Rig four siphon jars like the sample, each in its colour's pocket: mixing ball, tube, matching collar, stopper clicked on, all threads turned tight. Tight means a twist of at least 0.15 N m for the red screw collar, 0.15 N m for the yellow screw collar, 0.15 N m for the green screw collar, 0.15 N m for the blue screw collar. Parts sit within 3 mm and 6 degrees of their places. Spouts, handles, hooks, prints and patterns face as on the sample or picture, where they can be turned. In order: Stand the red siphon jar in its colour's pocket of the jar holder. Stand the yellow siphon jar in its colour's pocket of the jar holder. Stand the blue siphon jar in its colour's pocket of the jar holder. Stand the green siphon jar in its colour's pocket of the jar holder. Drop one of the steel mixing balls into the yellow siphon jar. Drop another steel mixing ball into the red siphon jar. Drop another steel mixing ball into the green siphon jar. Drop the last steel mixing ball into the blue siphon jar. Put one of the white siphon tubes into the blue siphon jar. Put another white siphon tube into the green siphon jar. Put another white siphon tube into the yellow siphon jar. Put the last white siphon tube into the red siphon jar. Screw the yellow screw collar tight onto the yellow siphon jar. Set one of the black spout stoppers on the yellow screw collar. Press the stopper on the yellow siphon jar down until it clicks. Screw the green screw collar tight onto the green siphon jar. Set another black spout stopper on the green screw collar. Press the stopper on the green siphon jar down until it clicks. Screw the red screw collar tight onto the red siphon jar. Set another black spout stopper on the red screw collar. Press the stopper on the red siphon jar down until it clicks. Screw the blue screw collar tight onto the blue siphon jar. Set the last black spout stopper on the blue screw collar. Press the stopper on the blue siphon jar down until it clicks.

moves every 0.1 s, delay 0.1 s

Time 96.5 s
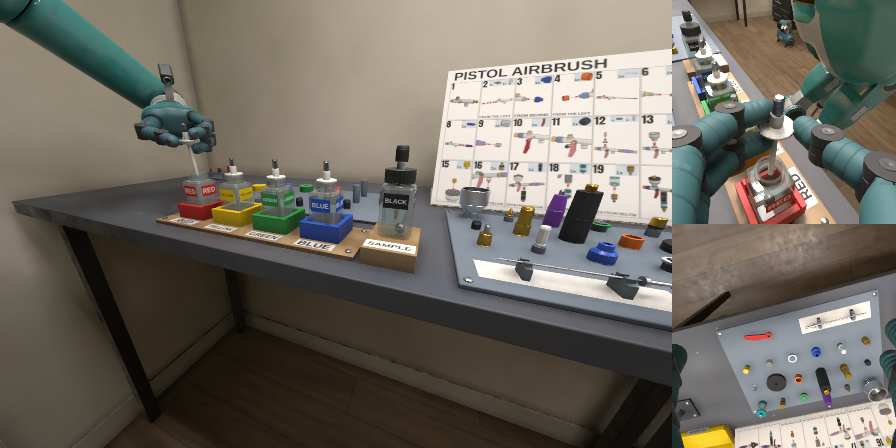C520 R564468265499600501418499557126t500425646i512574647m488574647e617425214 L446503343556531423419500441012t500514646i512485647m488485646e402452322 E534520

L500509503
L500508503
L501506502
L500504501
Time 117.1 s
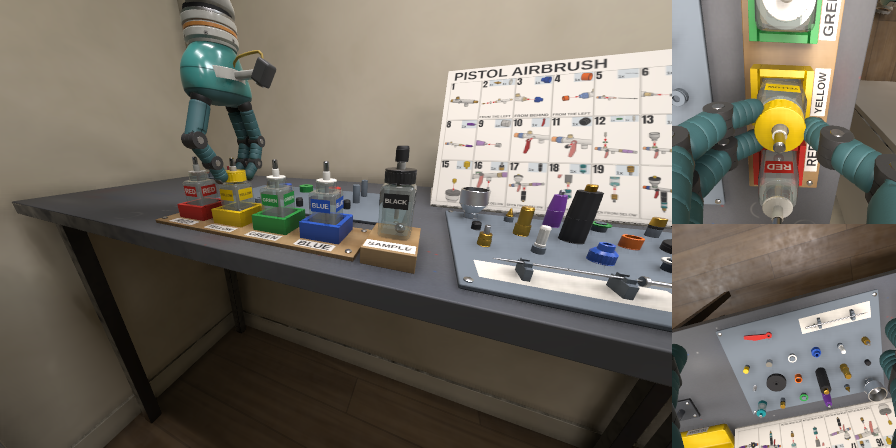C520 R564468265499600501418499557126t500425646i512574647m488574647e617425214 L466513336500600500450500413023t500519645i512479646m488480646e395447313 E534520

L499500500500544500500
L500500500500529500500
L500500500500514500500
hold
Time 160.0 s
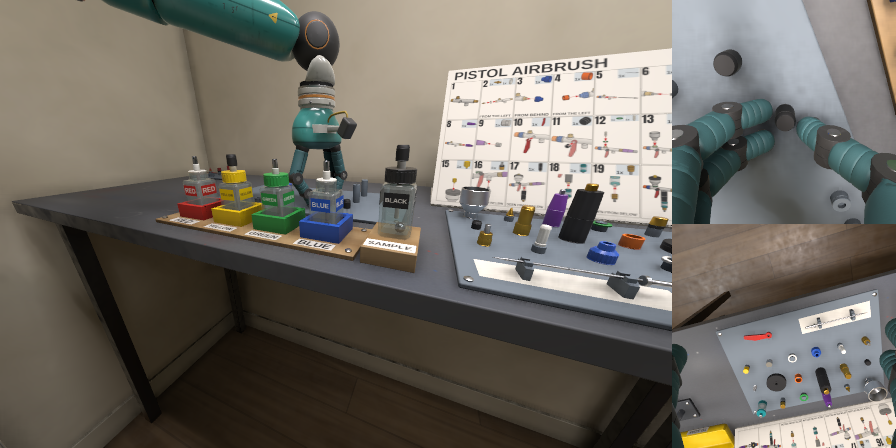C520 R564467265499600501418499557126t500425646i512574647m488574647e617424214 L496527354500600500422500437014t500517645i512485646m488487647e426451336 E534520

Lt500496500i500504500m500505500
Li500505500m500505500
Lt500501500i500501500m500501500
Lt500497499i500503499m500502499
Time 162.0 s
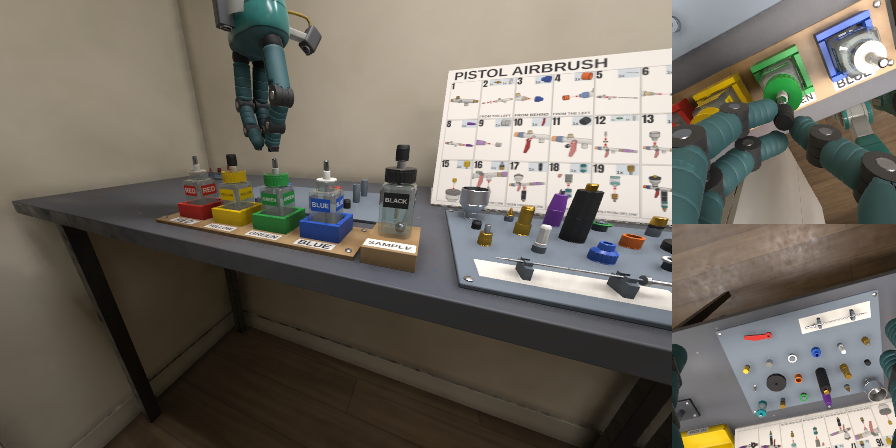C520 R564467265499600501418499557126t500425646i512574647m488574647e617424214 L483501328500600500563500422003t500512645i512488647m488496646e408443324 E534520

hold
hold
L500503501
L500505502
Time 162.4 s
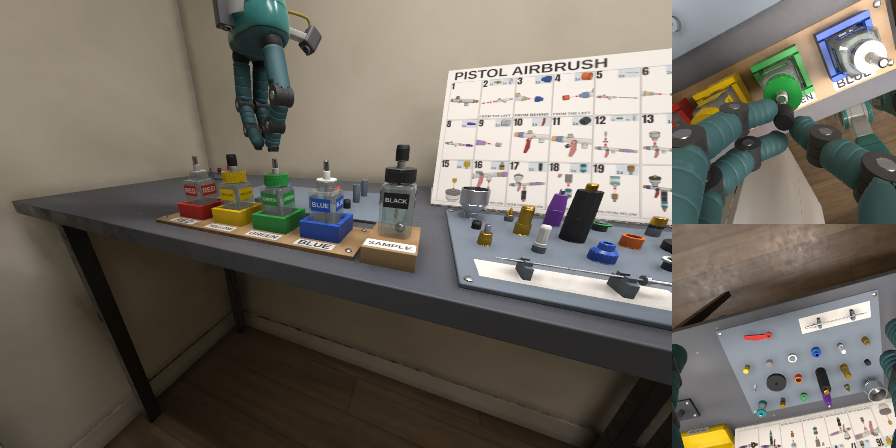C520 R564467265499600501418499557126t500425646i512574647m488574647e617424214 L483501328500600500563500422003t500512645i512488647m488496646e408443324 E534520

L500507501
L500509500
L500509500
L500507500
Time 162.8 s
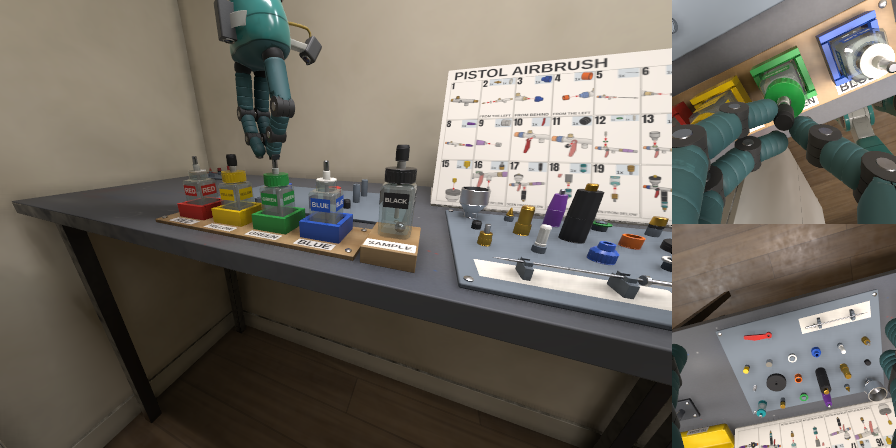C520 R564467265499600501418499557126t500425646i512574647m488574647e617424214 L483505328500600500563500422003t500512645i512488647m488496646e408444324 E534520

L500504500
hold
hold
Lt500498499i500503499
L500499500t500500499i500501500
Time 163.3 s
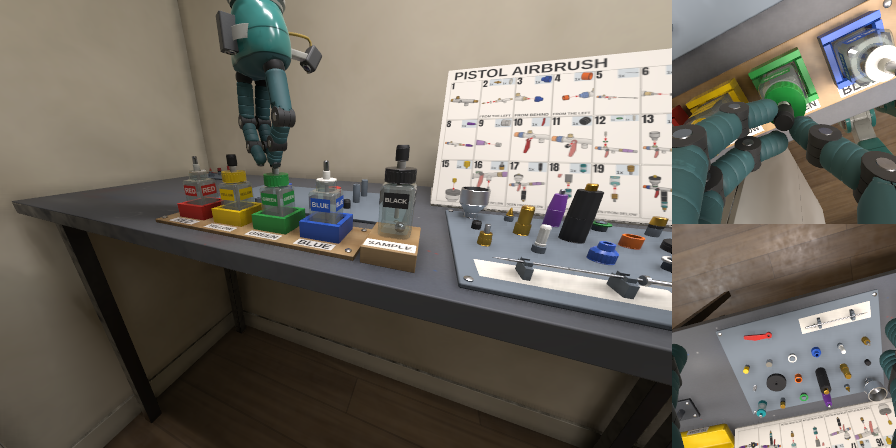C520 R564467265499600501418499557126t500425646i512574647m488574647e617424214 L483506328500600500563500422003t500512645i512488647m488496646e408444324 E534520

Lt500502500i500498500m500498500
Lt500503500i500497500m500497500
Lt500504500i500496499m500495500
Lt500505500i500495499m500490500
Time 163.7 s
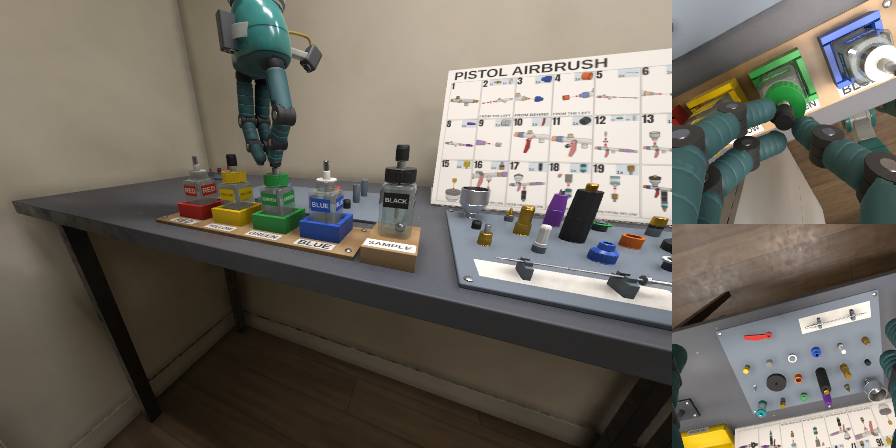C520 R564467265499600501418499557126t500425646i512574647m488574647e617424214 L483506328500600500563500422007t500514645i512486647m488494646e408444324 E534520

L500496500t500503500i500498500m500491501
L500491500t500501500m500493501
L499489502
L499490504
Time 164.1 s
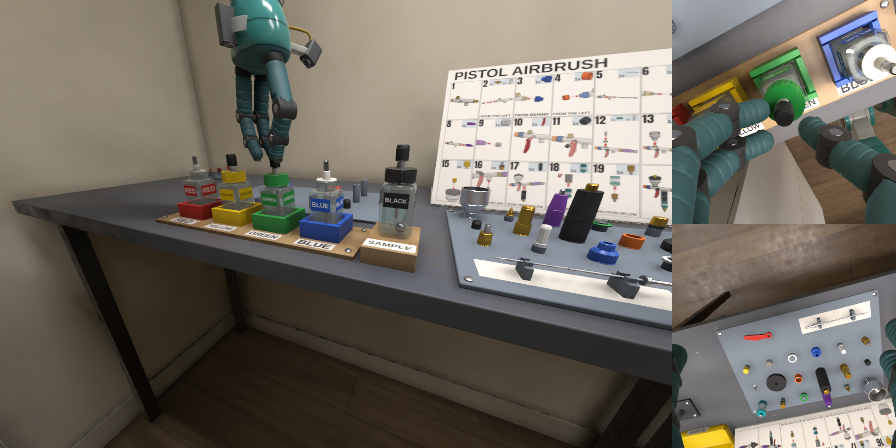C520 R564467265499600501418499557126t500425646i512574647m488574647e617424214 L483504328500600500563500422017t500518645i512483647m488485646e408444324 E534520

L497494510m500499500
L495499514m500499500
L496505510
L498509504
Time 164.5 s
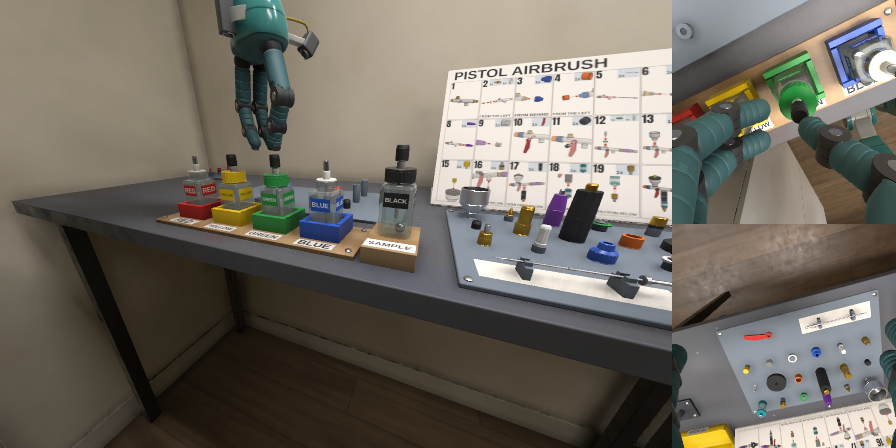C520 R564467265499600501418499557126t500425646i512574647m488574647e617424214 L482502332500600500563500422018t500518645i512483647m488484646e407444323 E534520

L499512501
L498515502
L497518503t500502502
L497519504t500503503
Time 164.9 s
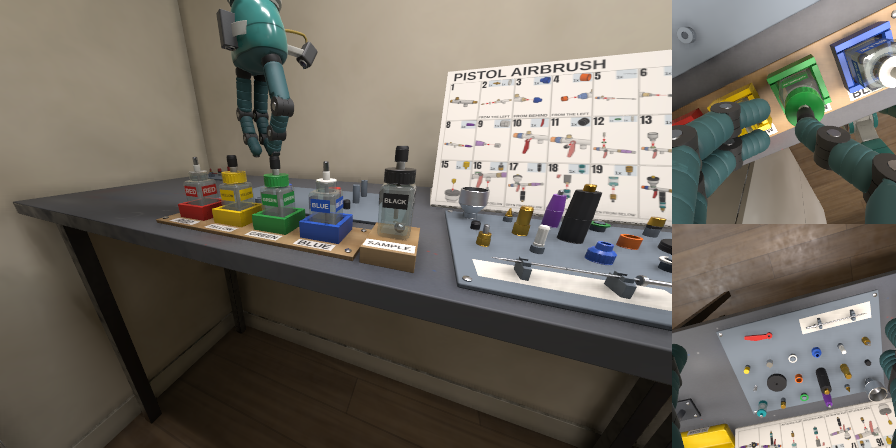C520 R564467265499600501418499557126t500425646i512574647m488574647e617425215 L481504333501600499563499422016t500516643i512483647m488483646e406445323 E534520

L496519504t500504504
L496519504
Lt500505505
Lt500506506
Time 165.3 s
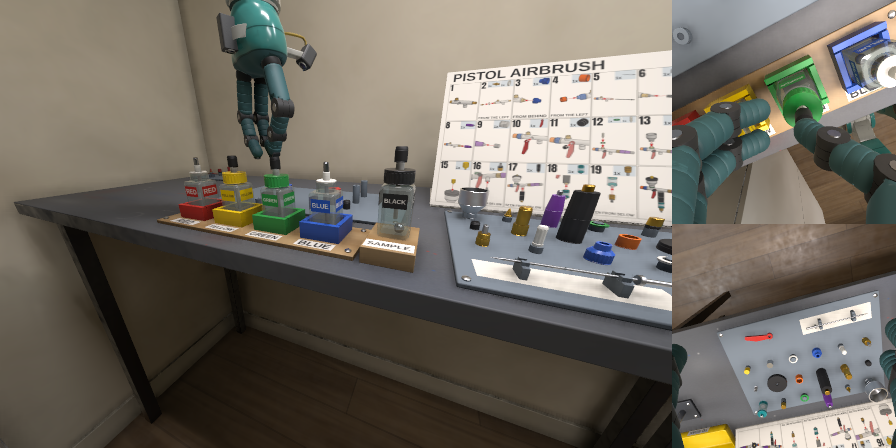C520 R564468265499600501418499557126t500425646i512574647m488574647e617425215 L482504333502600499562498422015t500515642i512483647m488483646e406445323 E534520

Lt500507506
Lt500508506
hold
L496518504t500509506
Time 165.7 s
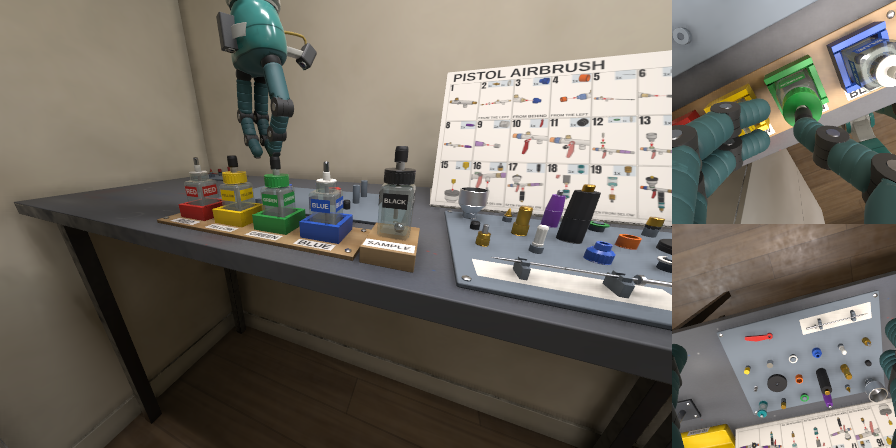C520 R564468265499600501418499557126t500425646i512574647m488574647e617425215 L482504333502600498562497422015t500515644i512483647m488483646e406445323 E534520

L497513503t500509506
L498507502t500510506
L499502501
L500497499
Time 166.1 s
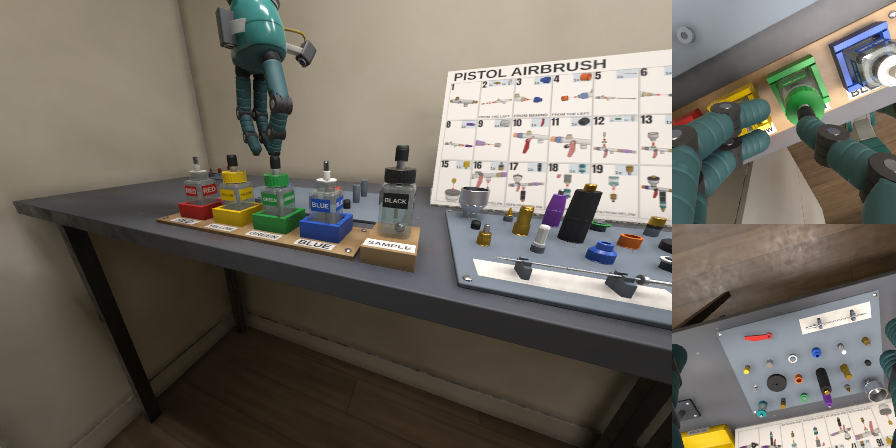C520 R564468265499600501418499557126t500425646i512574647m488574647e617425215 L481503334501600499563498422018t500518647i512483647m488483646e406445323 E534520

L501493498
L501492499t500503500
L500494500t500496497
L500498500t500494496
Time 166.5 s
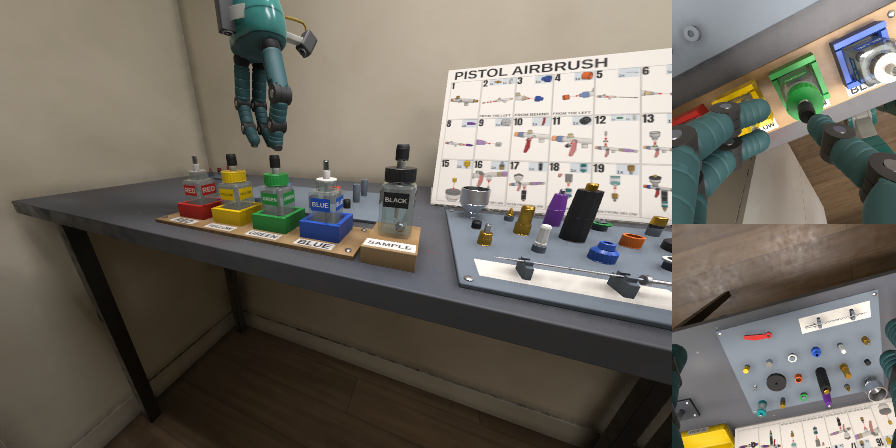C520 R564467265499600501418499557126t500425646i512574647m488574647e617424214 L481500333500600500563500422025t500525650i512483647m488483646e407444323 E534520

Lt500494497
Lt500497498
L501500503500497500500t500504499i500495500m500495500
L505499513500486500500t500513500i500487500m500486500
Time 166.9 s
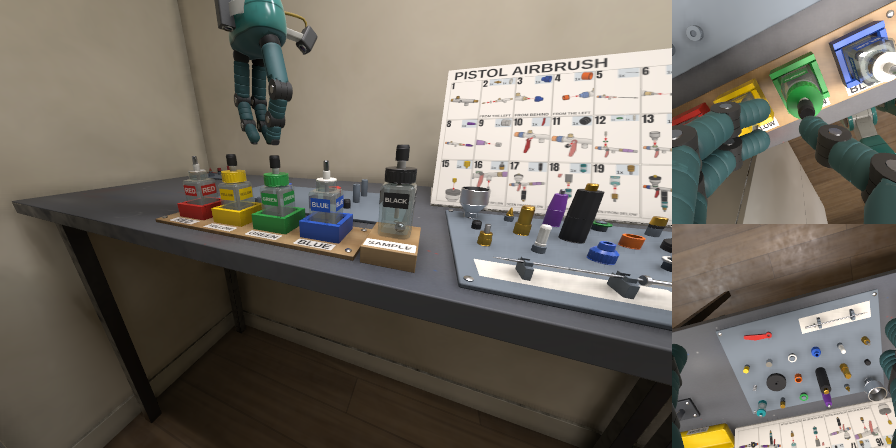C520 R564467265499600501418499557126t500425646i512574647m488574647e617424214 L481500333500600500563500422018t500519646i512483647m488483646e407444323 E534520

L510500524500473500500t500516500i500484500m500484500
L515506533500459500500e518497512
L517513538500450500500e522498514
L516515538501446501500e522501514
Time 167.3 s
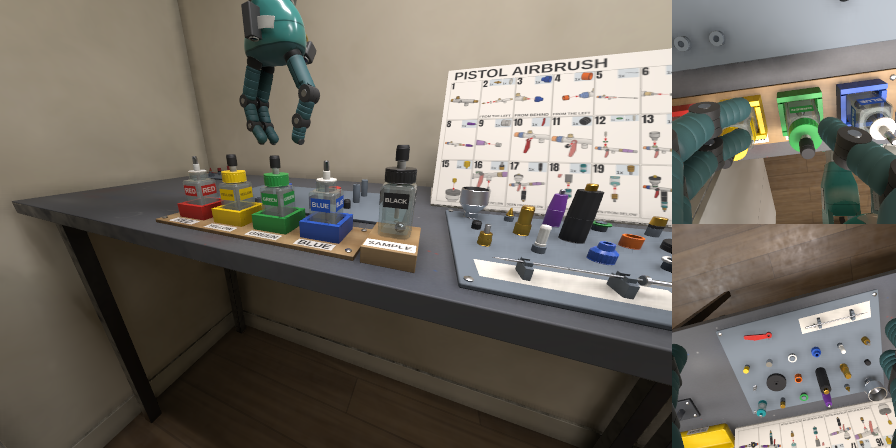C520 R564467265499600501418499557126t500425646i512574647m488574647e617424214 L486500343500600499588500453048t500533646i512469647m488469647e412443327 E534520

L515516536501444501500e522502513
L515515535501444500500e522502512
L515514534501445500500e523504512
L515515535501445500500e525505512
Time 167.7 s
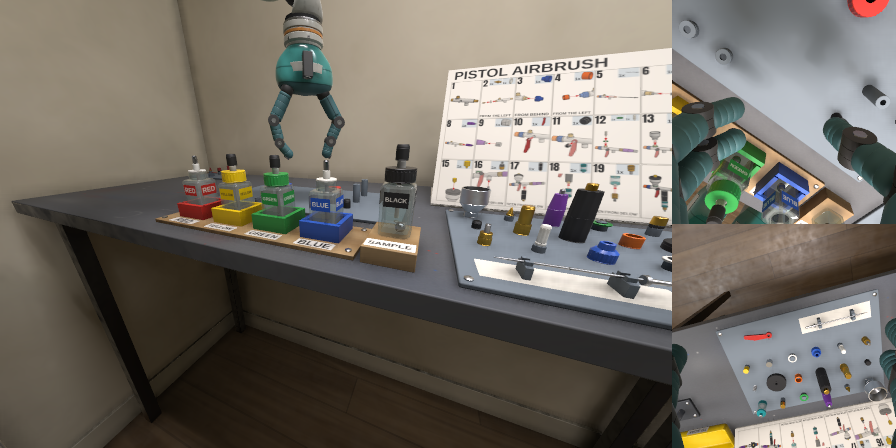C520 R564467265499600501418499557126t500425646i512574647m488574647e617424214 L493507359500600499594500534052t500535646i512466647m488466647e423444333 E534520

L515516536501445501500e527504511
L517517538501445500500e532506512
L516520537501450500500e532509511
L511521528501465500500
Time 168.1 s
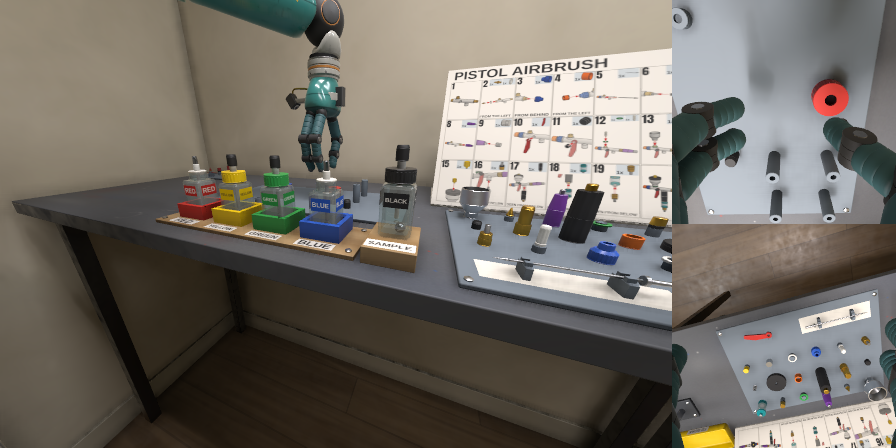C520 R564467265499600501418499557126t500425646i512574647m488574647e617424214 L500514375500600499537501593052t500535646i512466647m488466647e436446338 E534520

L507517517501480500500
L503509507501492500500
hold
hold
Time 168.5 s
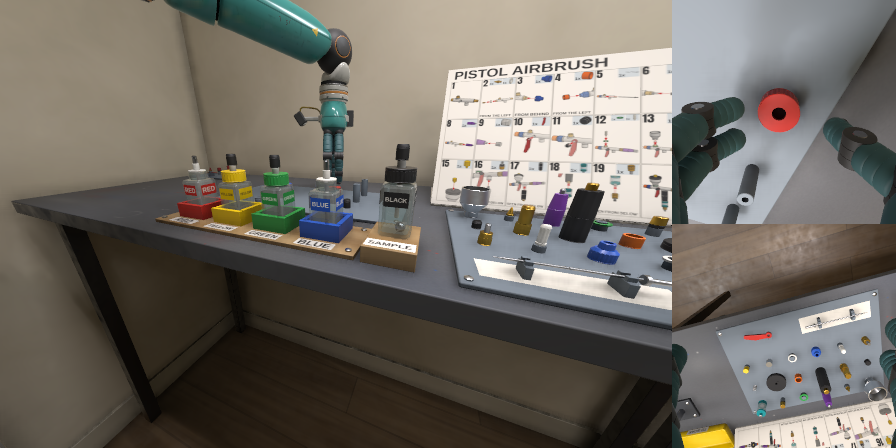C520 R564467265499600501418499557126t500425646i512574647m488574647e617424214 L504521383500600500502500600052t500535646i512466647m488466647e444450340 E534520

L500500500500500500500
hold
hold
L500509499t500495500i500505500m500505500
L500516498
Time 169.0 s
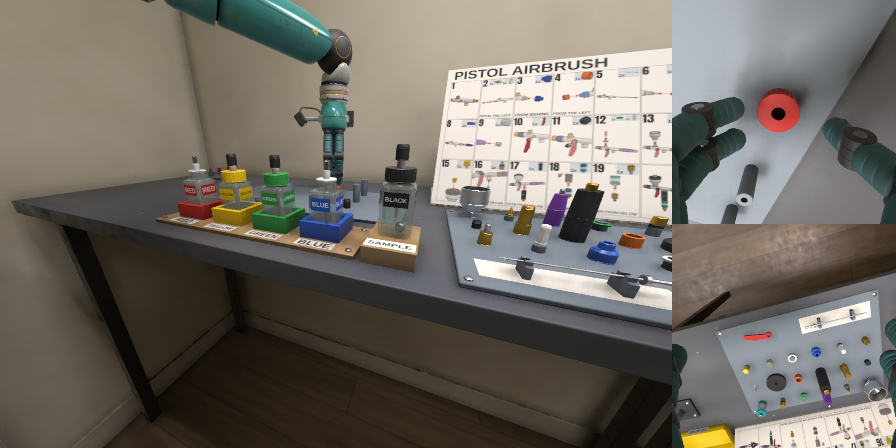C520 R564467265499600501418499557126t500425646i512574647m488574647e617424215 L504521383500600500502500600052t500535646i512466647m488466647e443450340 E534520

L500515499t500495500i500506500m500505500
L500510500t500495500i500506500m500505500
L500505500t500494500i500506500m500505500
L500501500t500494500i500506500m500505500
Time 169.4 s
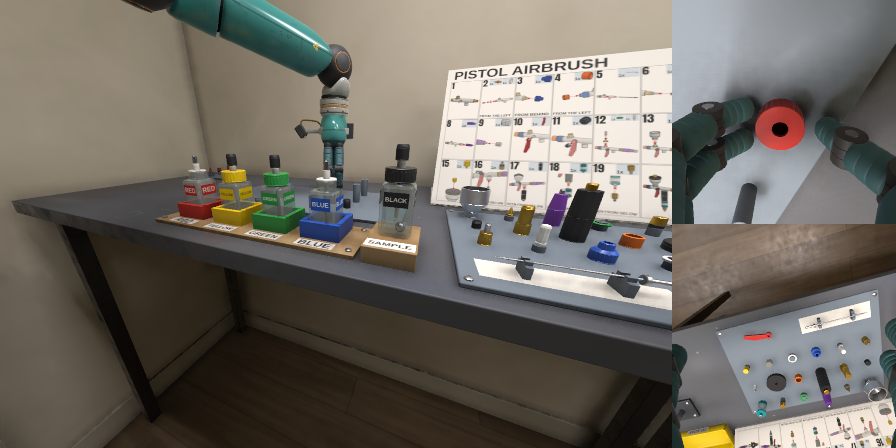C520 R564467265499600501418499557126t500425646i512574647m488574647e617424214 L504527383500600500502500600038t500528646i512473647m488473647e444452341 E534520

Lt500494500i500506500m500505500
Lt500494500i500506500m500505500
Lt500494500i500506500m500505500
Lt500500499i500501500m500505500
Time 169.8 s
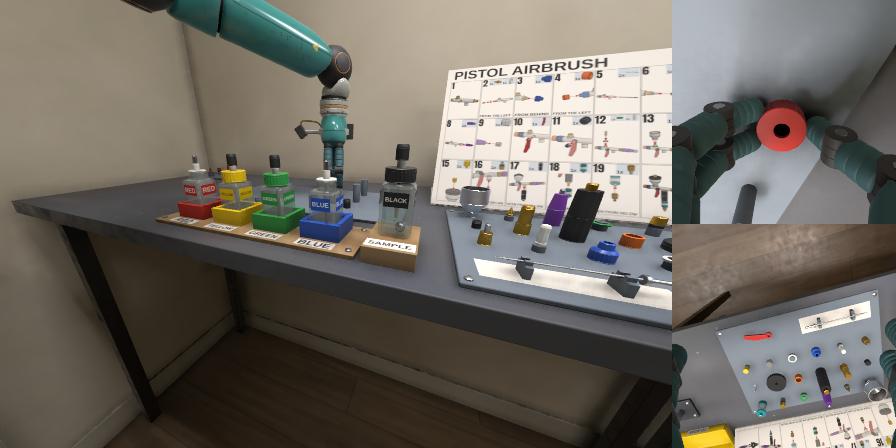C520 R564467265499600501418499557126t500425646i512574647m488574647e617424214 L504527383500600500502500600027t500522646i512479647m488478647e444452341 E534520

Lt500492497i500507497m500505498
L499499500500499500500t500483493i500513495m500511496
L496491497500496500500t500476490i500517493m500515494
L491481493500490500500t500478491
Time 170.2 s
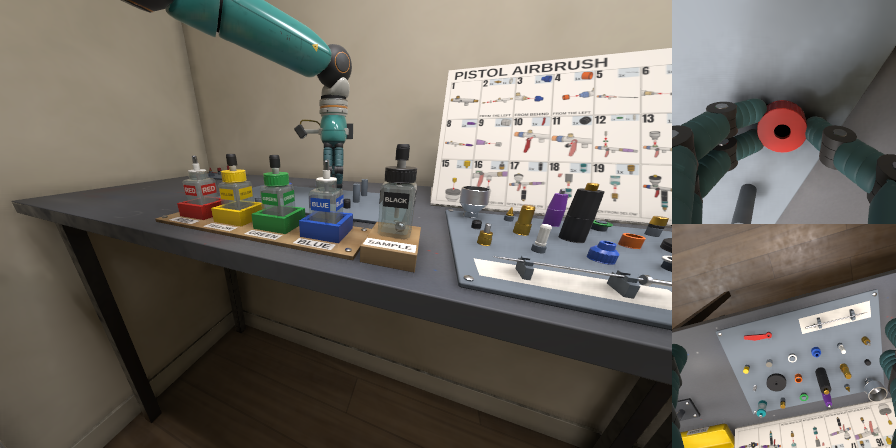C520 R564467265499600501418499557126t500425646i512574647m488574647e617424215 L503527383500600500500500600024t500521645i512481647m488480646e444452341 E534520

L477477483500479500500i500517494
L464476473500467500500
L458478469500459500500m500515495
L456480467499454500500
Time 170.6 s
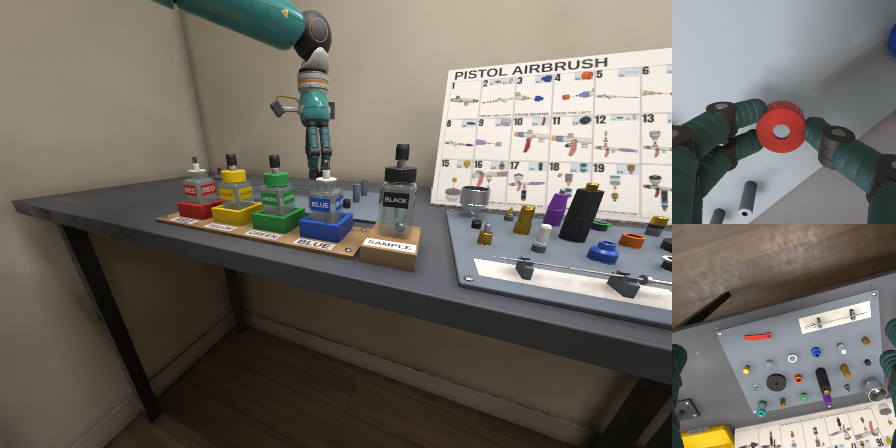C520 R564467265499600501418499557126t500425646i512574647m488574647e617424214 L491516374500600501462499593023t500520645i512481647m488480646e431447337 E534520

L456481467499451500500
L456481467499449501500
L455481467499450501500
L455481467499452500500
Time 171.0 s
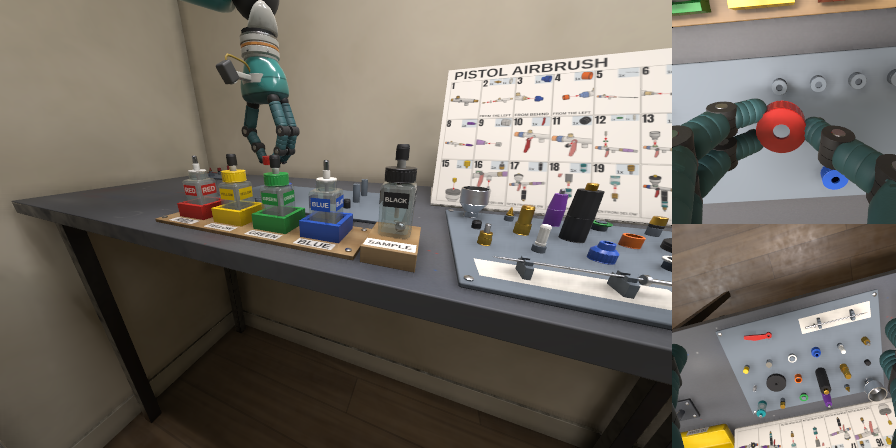C520 R564467265499600501418499557126t500425646i512574647m488574647e617424214 L472508360500600501409500542023t500520645i512481647m488480646e408445325 E534520

L456482467499455500500
L459485469499461501500e466514464
L468493477499474501500
L480502486499486500500
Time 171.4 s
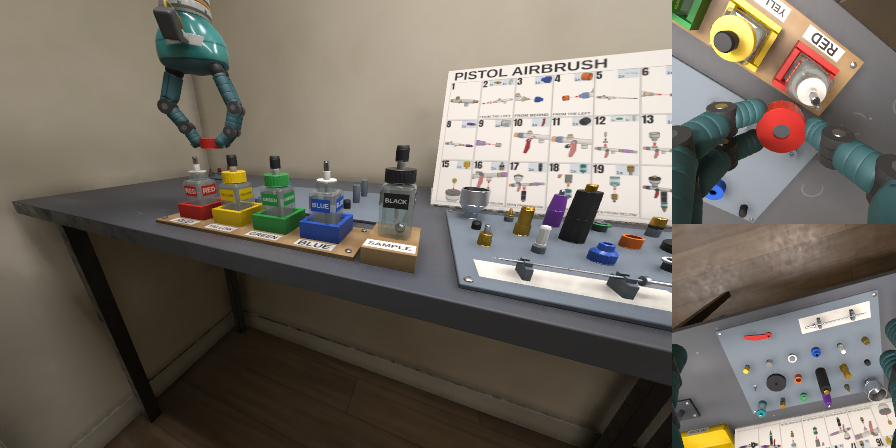C520 R564467265499600501418499557126t500425646i512574647m488574647e617425214 L453501346500600501402501481023t500520645i512481647m488480646e391450308 E534520

L490504493499493501500
hold
L500500500
hold
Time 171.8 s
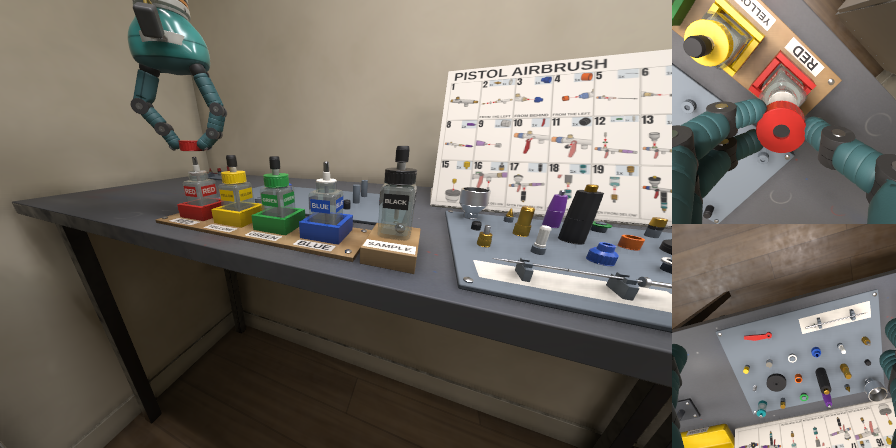C520 R564468265499600501418499557126t500425646i512574647m488574647e617425214 L449502344500600500404500472023t500520645i512481647m488480646e387452303 E534520

L500500500500501500500
L500502501500505500500
L500506501500508500500
L500511501
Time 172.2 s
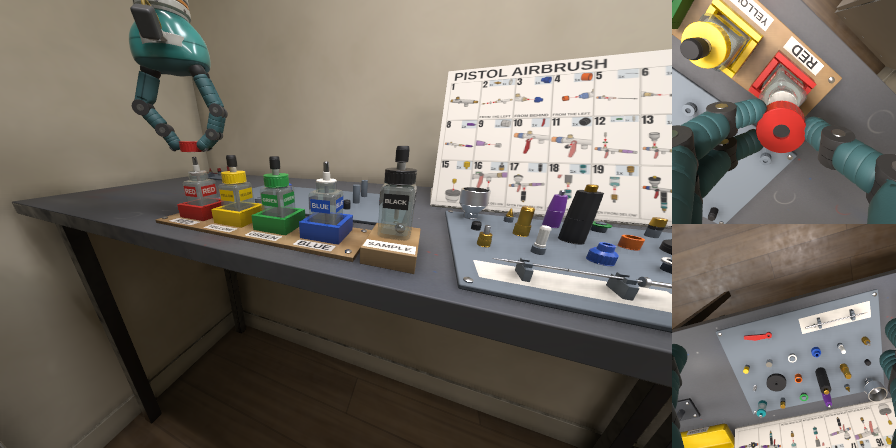C520 R564468265499600501418499557126t500425646i512574647m488574647e617425214 L449503344500600500403500477023t500520645i512481647m488480646e387452303 E534520

L500514500500502500500
L500514500
L500512500
hold
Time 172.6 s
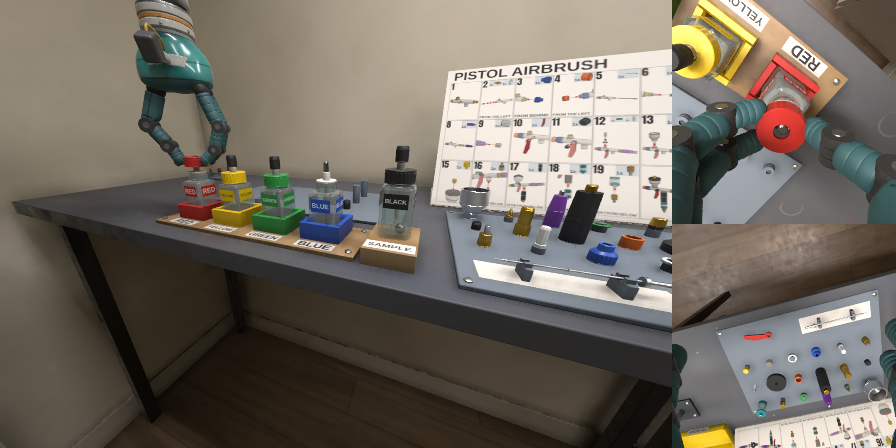C520 R564468265499600501418499557126t500425646i512574647m488574647e617425214 L449508344499600500402499480023t500520645i512481647m488480646e386452302 E534520

L500501500
L500500500
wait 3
L499501500
L499503500
L500505500
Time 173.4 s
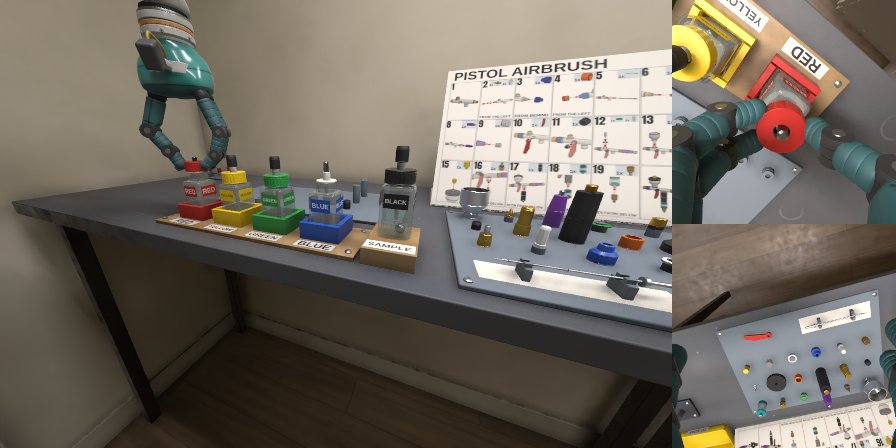C520 R564468265499600501418499557126t500425646i512574647m488574647e617425214 L449510344500600500402500480023t500520645i512481647m488480646e386452302 E534520

L500505500
L500505500
hold
hold
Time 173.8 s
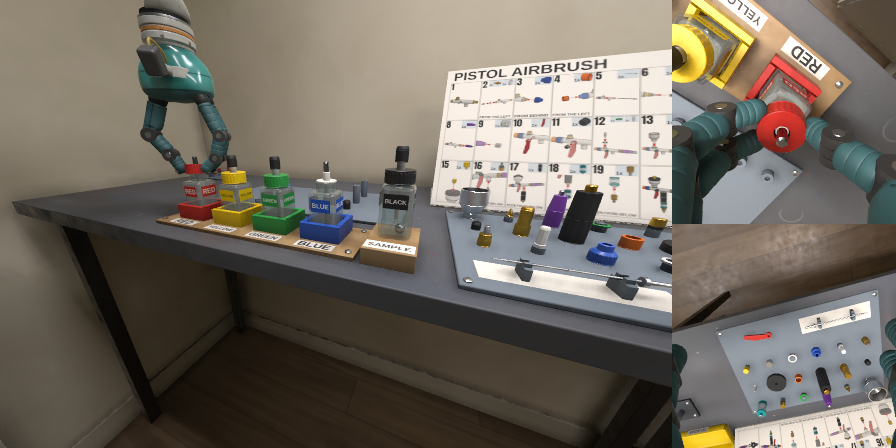C520 R564468265499600501418499557126t500425646i512574647m488574647e617425214 L449511344500600500402500480023t500520645i512481646m488480646e386452302 E534520

L500500499
L500498499
L500497500
L500497500m500516494
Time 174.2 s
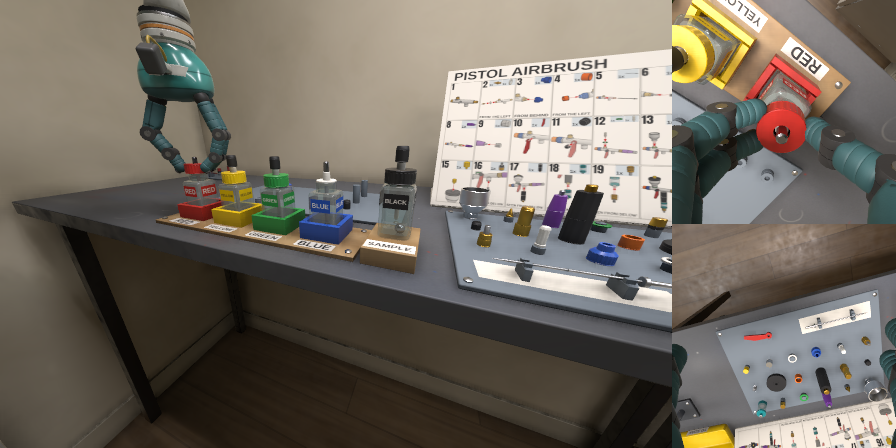C520 R564468265499600501418499557126t500425646i512574647m488574647e617425214 L449510344500600500402500480023t500520645i512481646m488480646e386452302 E534520

hold
L500499500
hold
hold
hold
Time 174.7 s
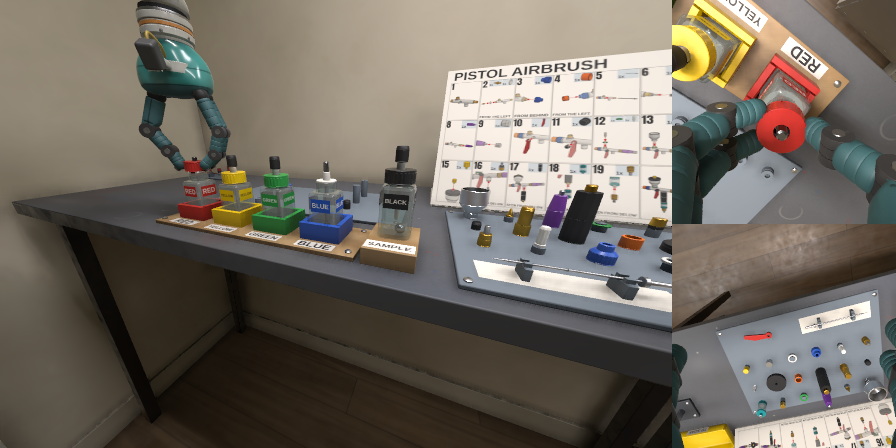C520 R564468265499600501418499557126t500425646i512574647m488574647e617425214 L449509344500600500402500480023t500520645i512481646m488480646e386452302 E534520

L500501501
L500504501
L500506500
L500505500
L500505500
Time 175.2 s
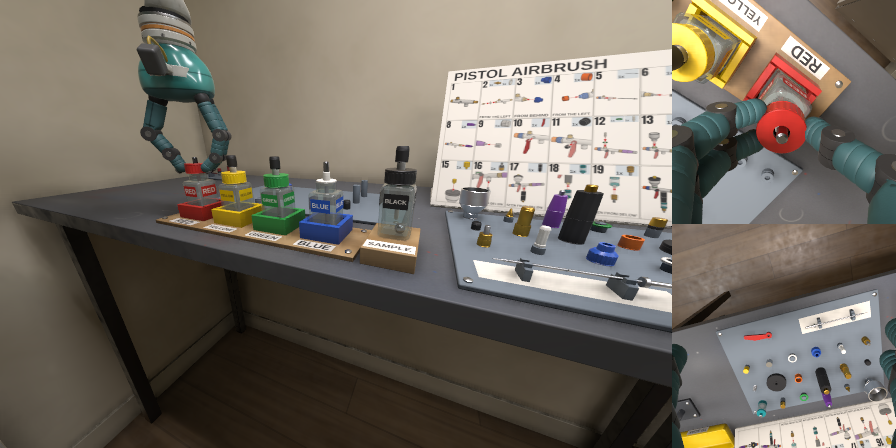C520 R564468265499600501418499557126t500425646i512574647m488574647e617425214 L449511344500600500402500480023t500520645i512481646m488480646e386452302 E534520

hold
hold
hold
hold
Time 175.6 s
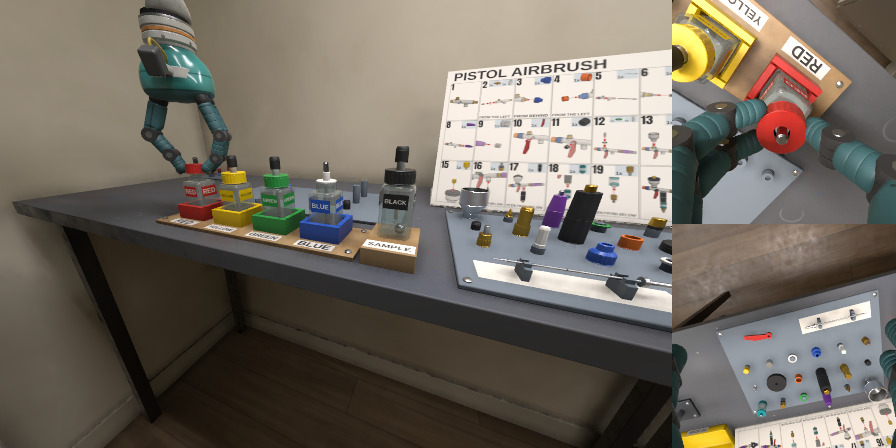C520 R564468265499600501418499557126t500425646i512574647m488574647e617425215 L449511344500600500402500480023t500520645i512481646m488480646e386452302 E534520

hold
L499501500
L499498500
L500497500
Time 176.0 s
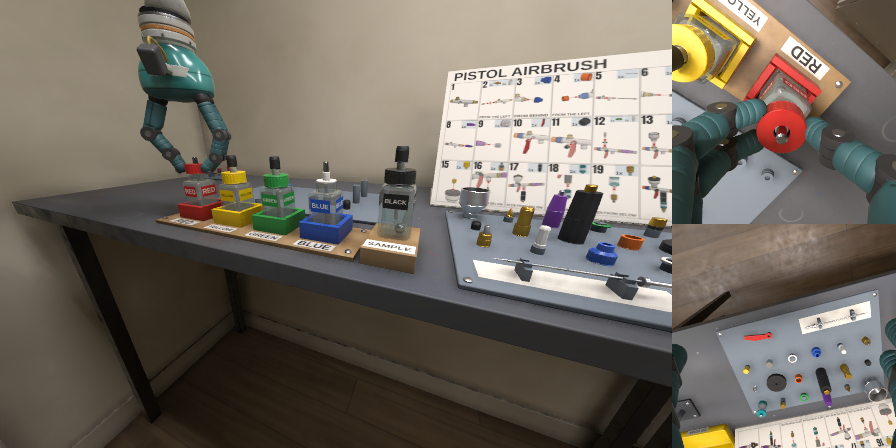C520 R564468265499600501418499557126t500425646i512574647m488574647e617425215 L449510344500600500402500480023t500520645i512481646m488480646e386452302 E534520

L500497500
hold
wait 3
L500501499
L500503498
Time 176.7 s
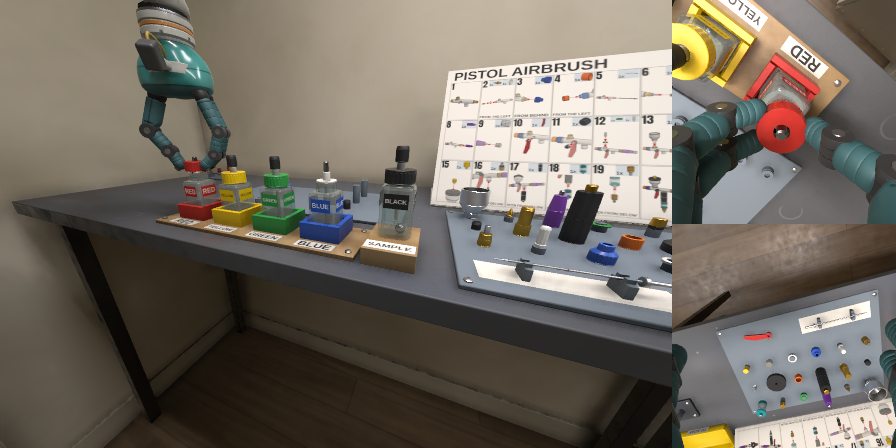C520 R564468265499600501418499557126t500425646i512574647m488574647e617425214 L449509344500600500402500480023t500520645i512481646m488480646e386452302 E534520

L500505499e499505500
L500505500e500504501
L500504500
hold
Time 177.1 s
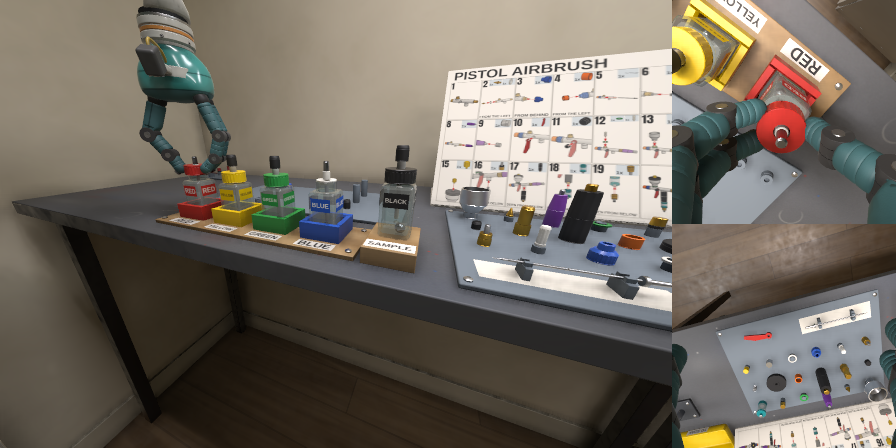C520 R564468265499600501418499557126t500425646i512574647m488574647e617424214 L449511344500600500402500480023t500520645i512481646m488480646e386453302 E534520

L500501500
hold
hold
L500501500500509500500
L500501501500521500500
